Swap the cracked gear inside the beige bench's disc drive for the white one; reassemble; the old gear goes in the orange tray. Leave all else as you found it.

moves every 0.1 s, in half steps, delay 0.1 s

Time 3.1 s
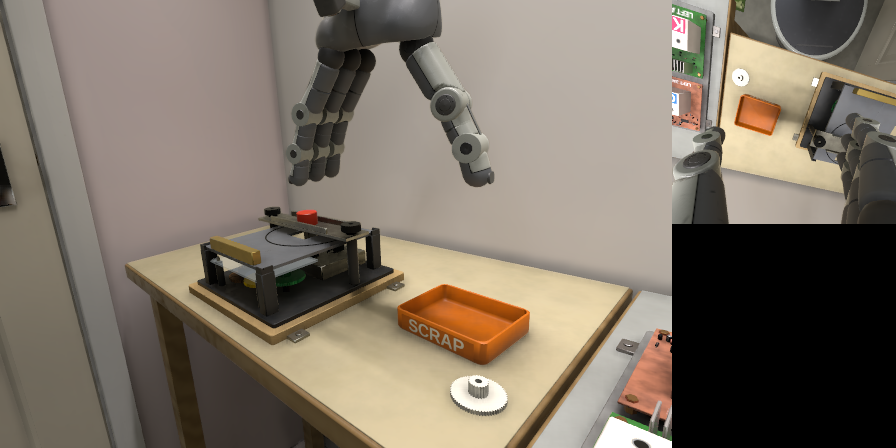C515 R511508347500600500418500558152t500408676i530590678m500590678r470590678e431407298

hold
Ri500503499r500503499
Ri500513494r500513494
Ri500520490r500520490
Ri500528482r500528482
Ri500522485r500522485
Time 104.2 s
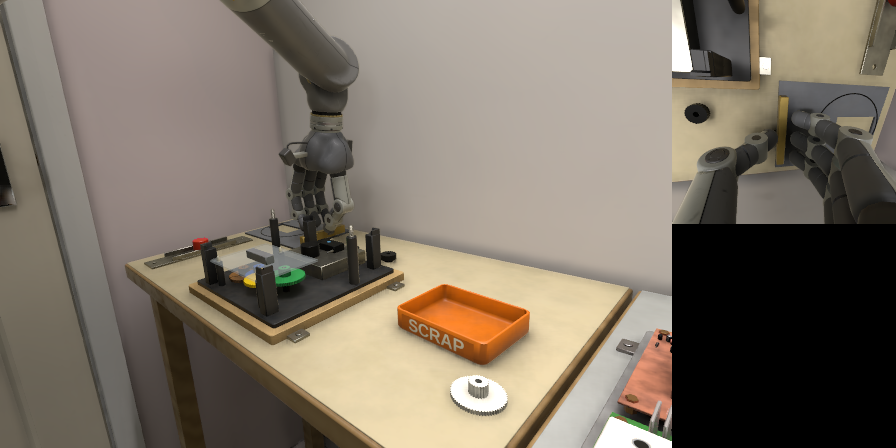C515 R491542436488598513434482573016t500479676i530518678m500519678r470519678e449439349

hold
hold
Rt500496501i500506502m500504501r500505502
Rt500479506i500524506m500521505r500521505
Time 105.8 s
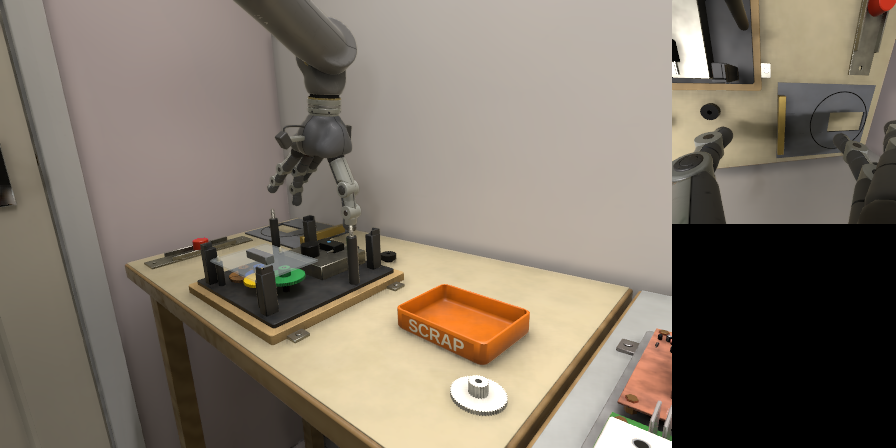C515 R490532433490599513440483578134t500420676i530624657m500577678r470623659e444433345

R478442421493554495500t500507500m500488500
R471458406492566497500t500507500m500488500
R469474399492572499500t500507499m500488500
R469486393489574500500t500507499m500488500
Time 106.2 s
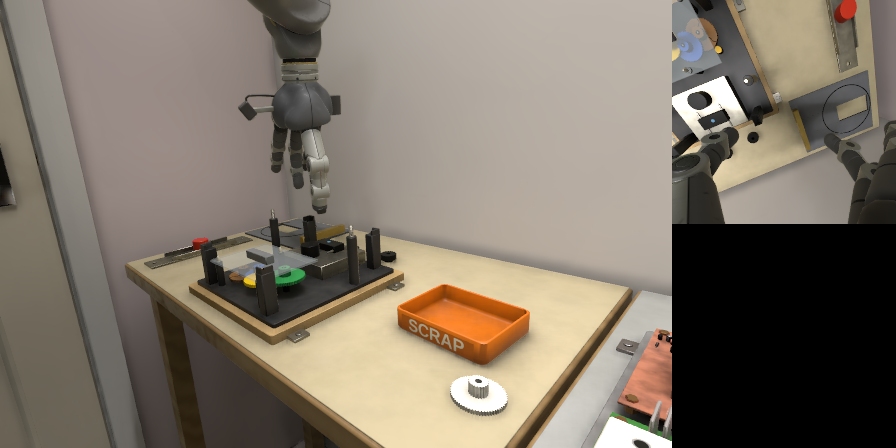C515 R484522413498599512483488598111t500428676i530625657m500562678r470623659e431418331

R469496393489574500500t500508499m500488500
R469500395489574502500t500508500m500490500
R469504393490576503500t500509500m500495500
R472510396490574505500t500510500m500496500
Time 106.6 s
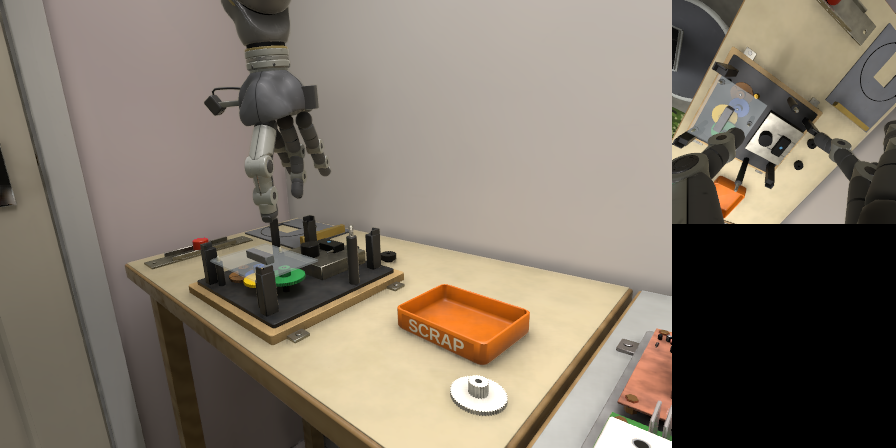C515 R477522389502600506540494591090t500437676i530625657m500550678r470623659e421409316

R474516403490568505500t500510500
R478522426492552504500t500510500
R487524455495530502500t500500501i500499501m500495500
R495518479497514503500t500508500i500495505m500483498r500499501
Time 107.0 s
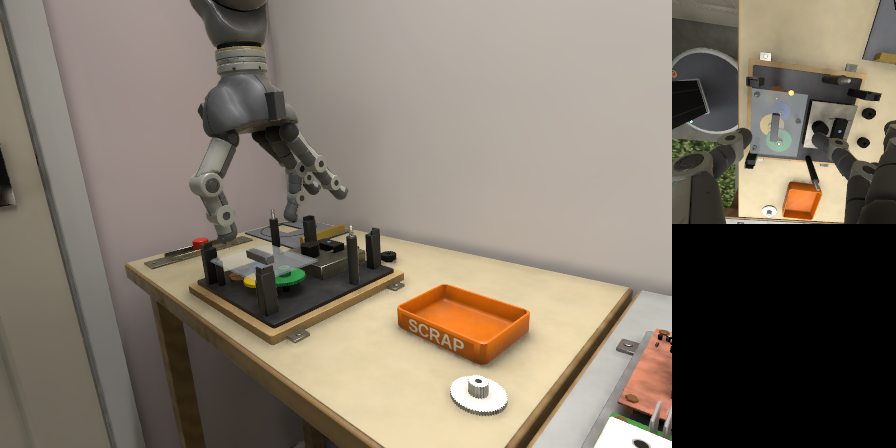C515 R472526373501600501573499569078t500446676i530625657m500548678r470623659e418406307

R500510494t500502500i500500501m500498500r500502498
Rt500513499i500497503m500488498r500499500
Rt500502500i500502498m500510501r500503497
Rr500504496
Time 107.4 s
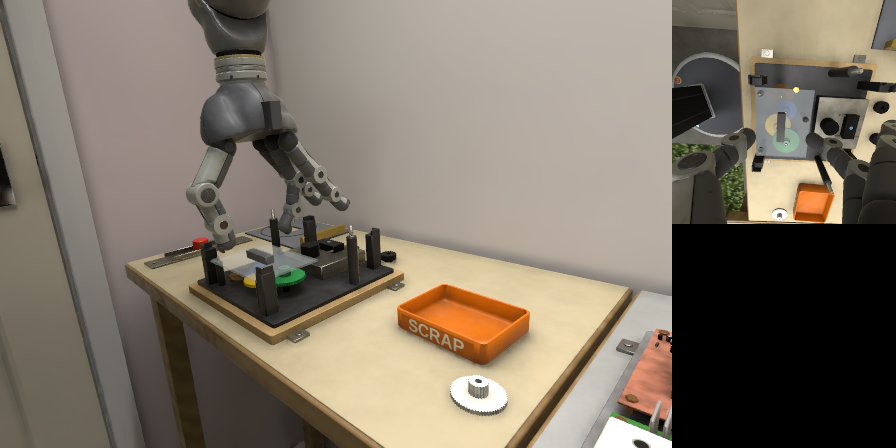C515 R472527372500600500574500567062t500453676i530622660m500538677r470619662e418407307

Rt500497500m500510501r500503497
R499506502i500503497r500503497
R499514502
R500522500r500503497
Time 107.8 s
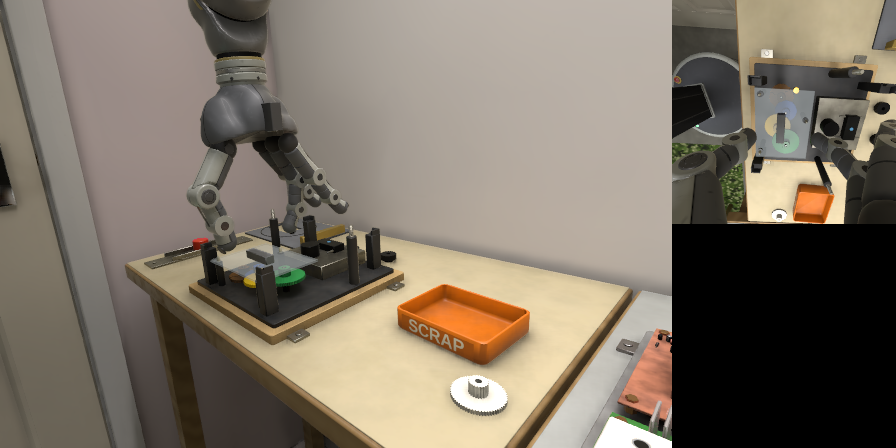C515 R472529372500600500574500567074t500450676i530622660m500548678r470619662e419407308

R500524500i500504496
R500522500r500503497
R500518500r500503497
R500510500
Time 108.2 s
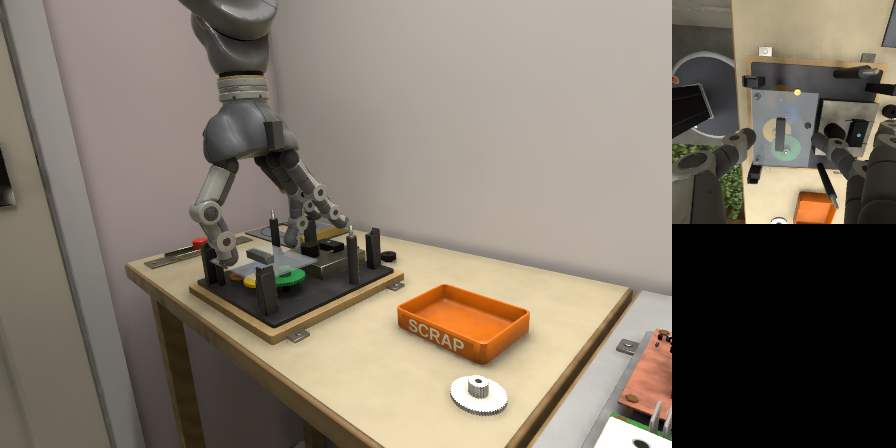C515 R472534372500600500574500567074t500450676i530622659m500548678r470617664e419408311

R500504500
Rr500506495
Rr500506495
Rt500502500i500503497m500498500r500509492
Rt500505500m500495500
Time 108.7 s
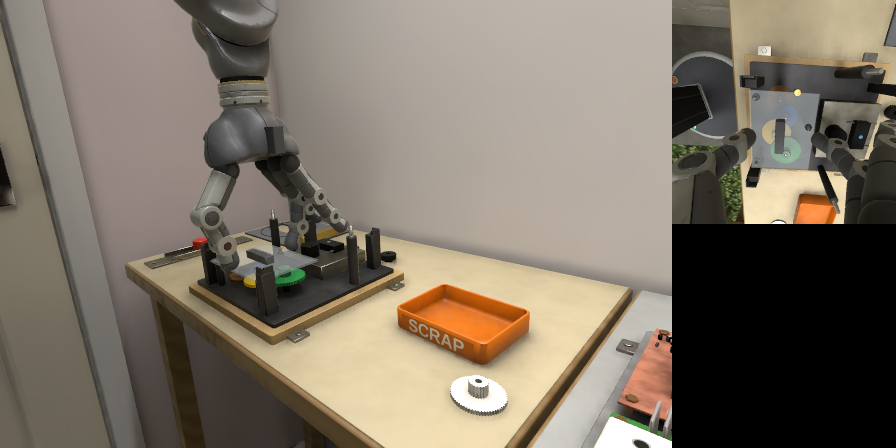C515 R472534372500600500574500567074t500450676i530622660m500548678r470618663e420408312

hold
Rt500505500m500495500
Rt500505500m500495500
Rt500505500m500495500
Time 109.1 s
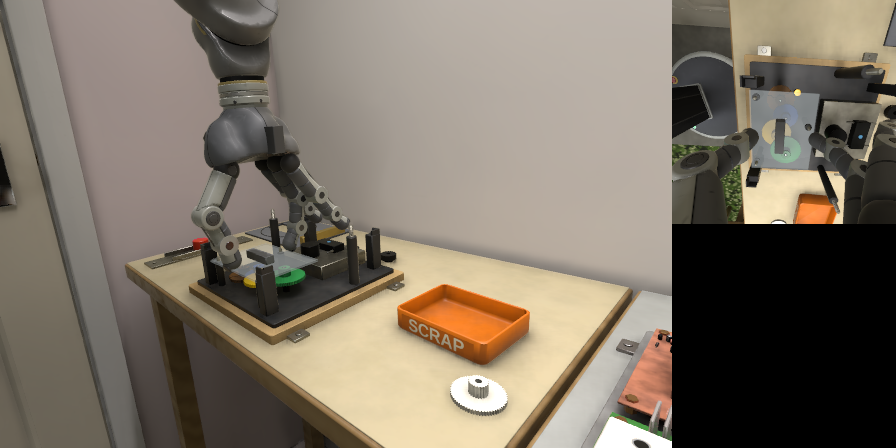C515 R472534372500600500574500567065t500454676i530621660m500543678r470620661e420408311

Rt500505500m500495500
Rt500502500i500503497m500497500r500504496
Rt500505499i500501499m500492499r500502498
Rt500508499i500497503m500487498r500498502
Ri500494505r500494505
R500500500i500492506r500493505
R500496500i500492506r500493505
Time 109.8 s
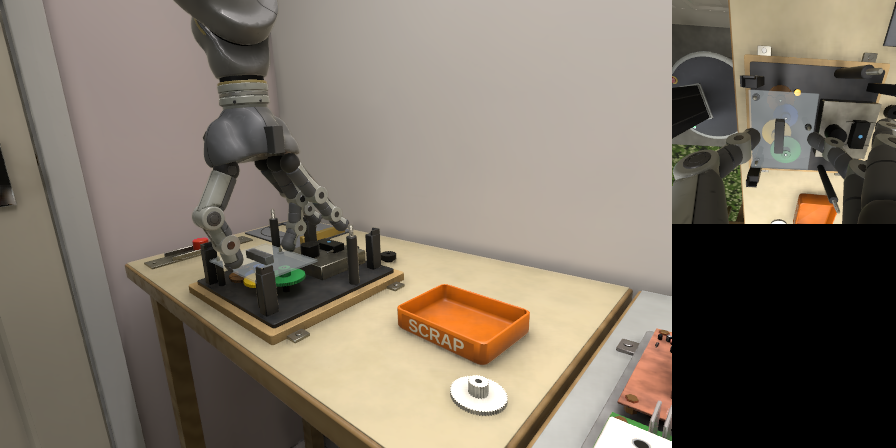C515 R472534372500600500574500567063t500456676i530617664m500542678r470616664e419408311

R500486500i500494504r500494504
R500476500i500495503r500493504
R500464500
R499452504i500495503r500494504
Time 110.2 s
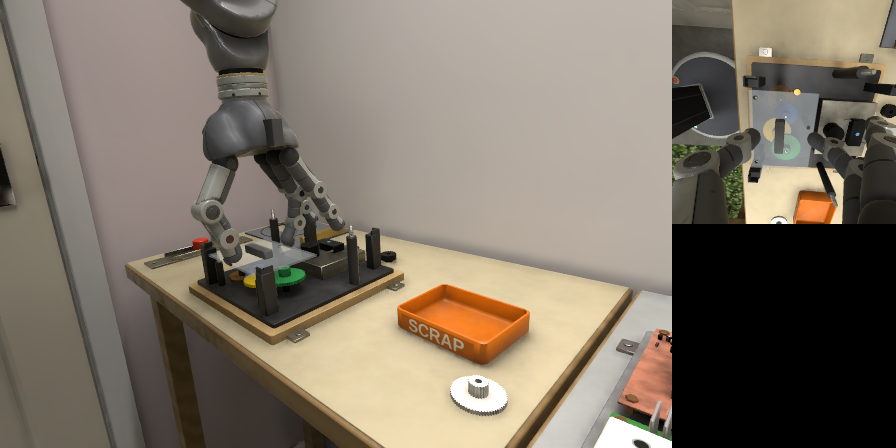C515 R472530372500600500574500567063t500456676i530608670m500542678r470607670e419407308

R489446519i500494504r500493504
R475444538
R463452559r500498501
R455462575i500499500r500498501
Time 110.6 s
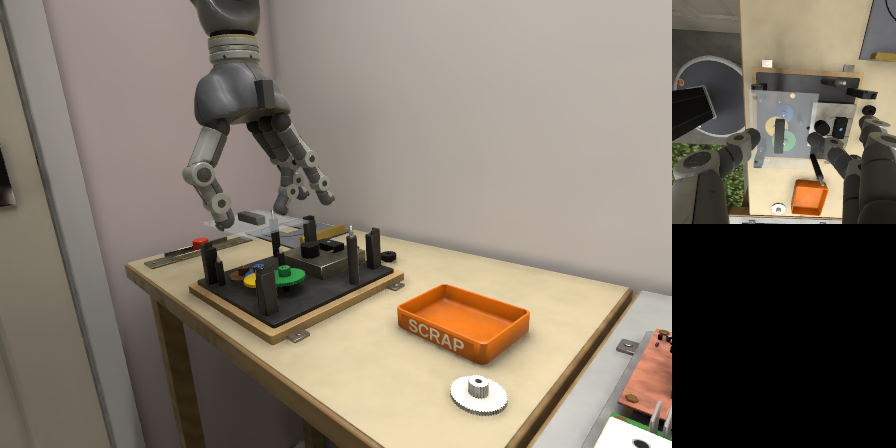C515 R469519378500600500574500567063t500456676i530603673m500542678r470600674e417406306

R449476586i500501499
R444486588
R448504583i500498501
R453524576
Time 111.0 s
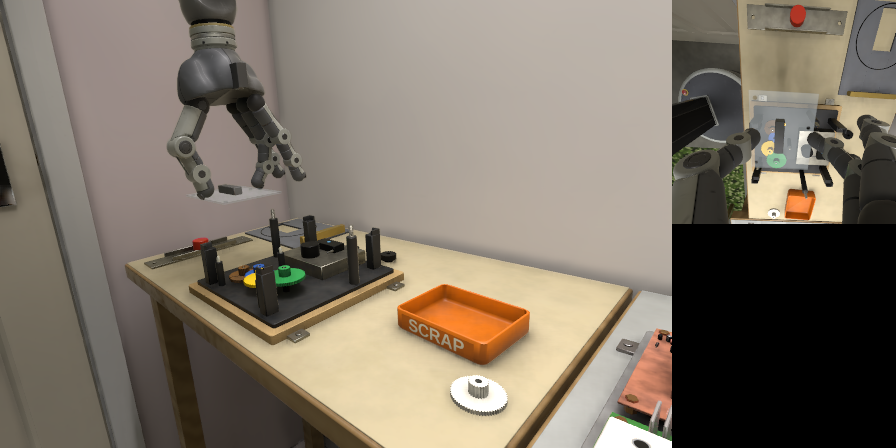C515 R457514397500600500574500567063t500456676i530603673m500542678r470599675e416409317

R460550566
R468574552e490526562
R478588537e491528559
R485596522e500528551
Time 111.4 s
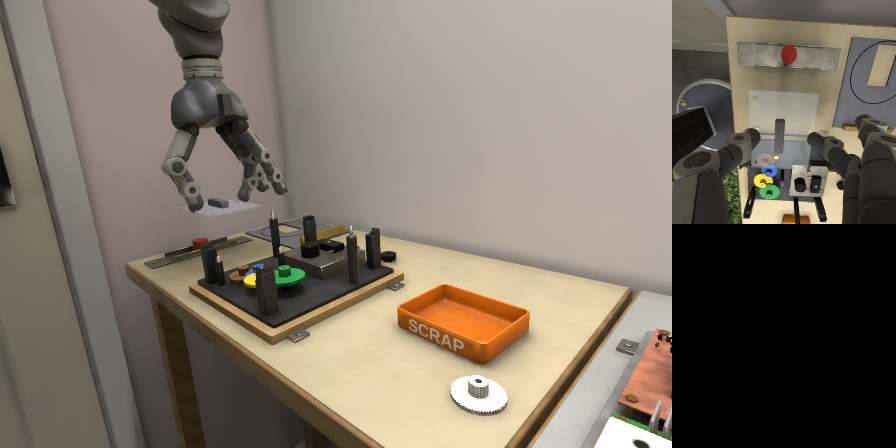C515 R449527411500600499574501567063t500456676i530600674m500542678r470599675e414415331

R494588511
R499572504
R501550498
R503530499
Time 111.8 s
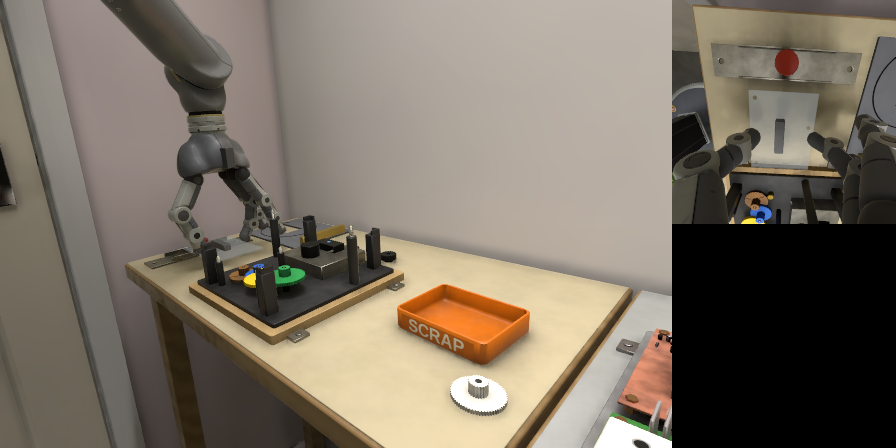C515 R447545413500600499574501567063t500456676i530600674m500542678r470599675e415420339

R503514499
hold
hold
hold
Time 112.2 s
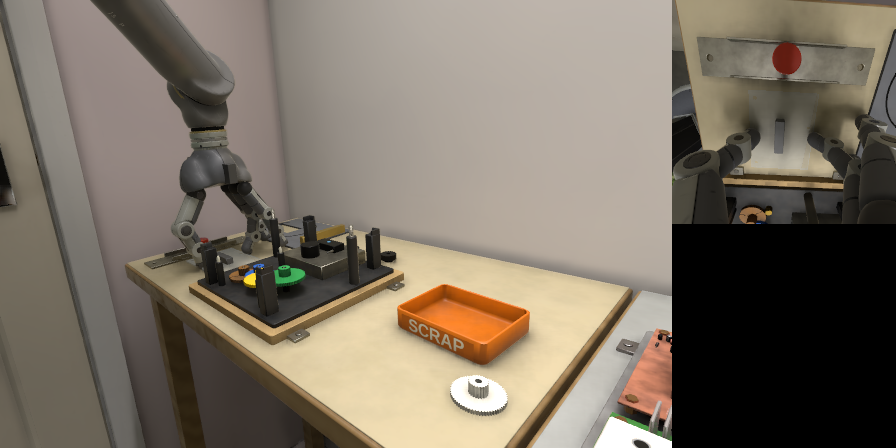C515 R448547413500600500574500567063t500456676i530600674m500542678r470599675e415420340

R500500500i500498500r500499500
Rt500506499i500502498m500489498r500503498
Rt500501499i500514491m500496499r500514492
Rt500497500i500520487m500502500r500521486
Rt500496500m500504500r500520486
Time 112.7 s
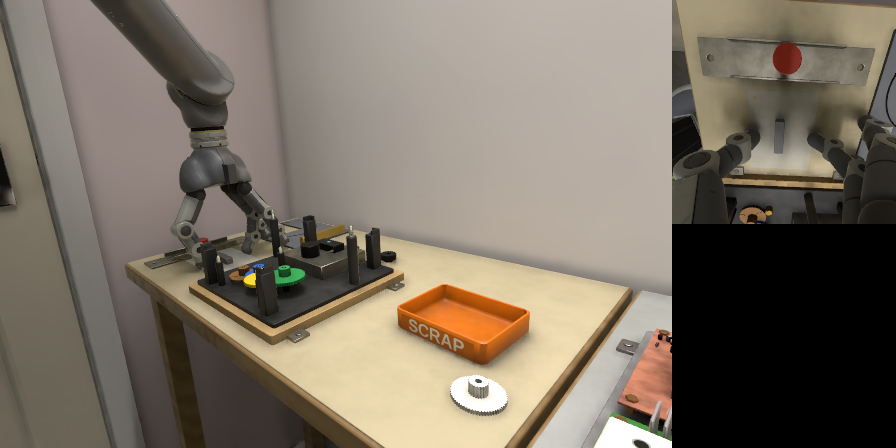C515 R448547413500600500574500567064t500455676i530610668m500542678r470610668e415420340

Rt500496500i500513490m500505500r500514488
Ri500509493r500508493
hold
hold
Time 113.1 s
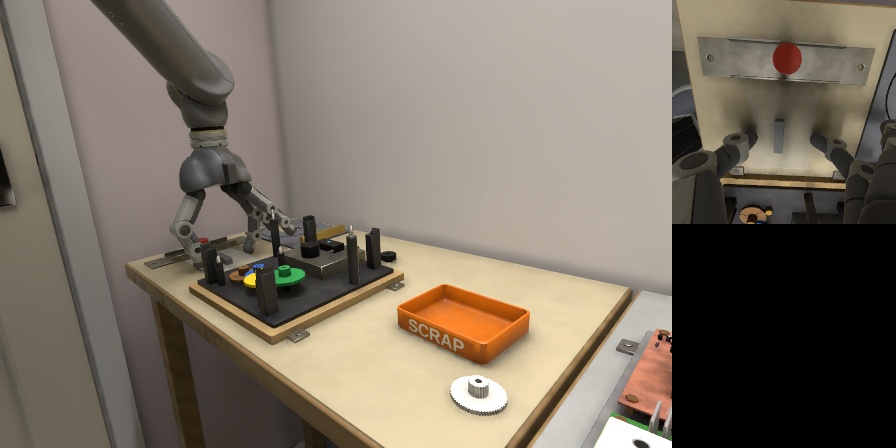C515 R448547413500600500574500567071t500452676i530624657m500546678r470624657e415420339

R500492500
R500480500
R500474500
R501474498
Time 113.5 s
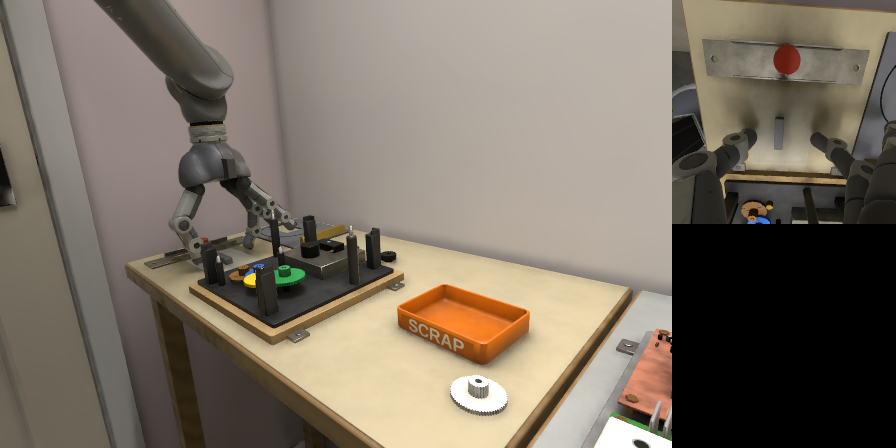C515 R447544413500600500574500567072t500451676i530625657m500547678r470624657e415419338

R500482500
R500492500
hold
hold
R501486498500502500500t500506500m500494500
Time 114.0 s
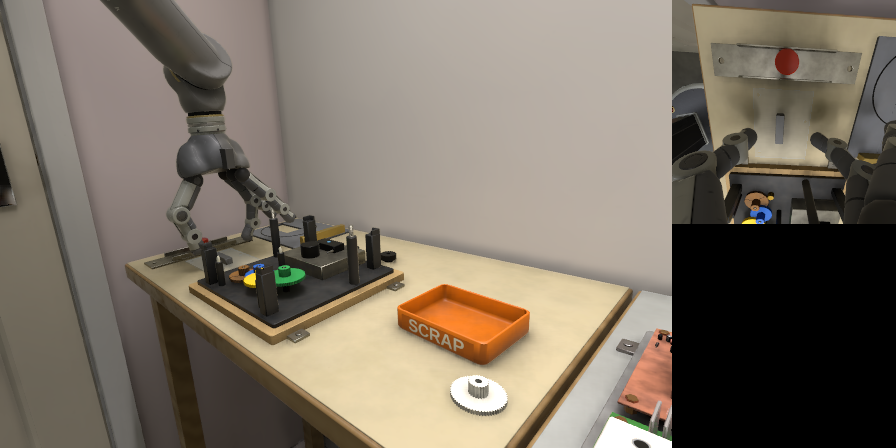C515 R447541413500600500574500567072t500451676i530625657m500547678r470624657e415418337

R503470497500504500500t500512500m500488500
R508448490500512500500t500512500m500488500
R514432480500524500500t500512500m500488500
R525434460500544500500t500502500m500497500
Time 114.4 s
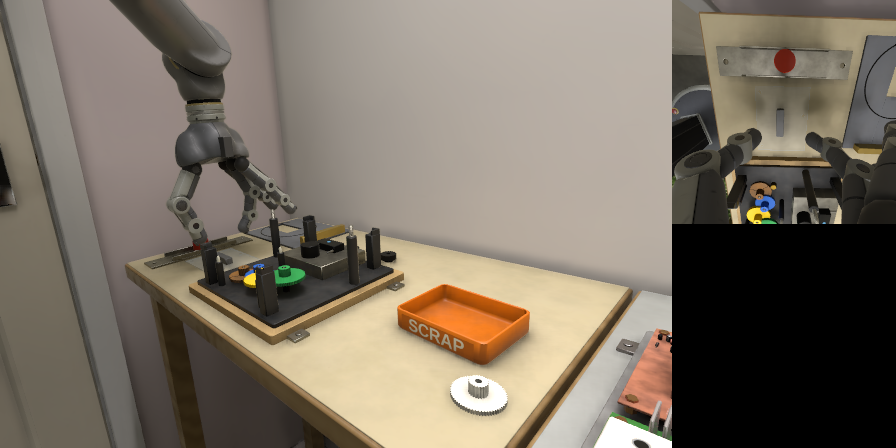C515 R449533411500600500579500562052t500461676i530625657m500536678r470624657e414415330

R539448442498562499500t500505499i500496503m500492498r500496503
R550468429497578501500t500501500i500500499m500499500r500501500
R556484418499590502500t500504499i500499501m500495499r500500501
R559500415500596500500t500503500i500503498m500499501r500502498
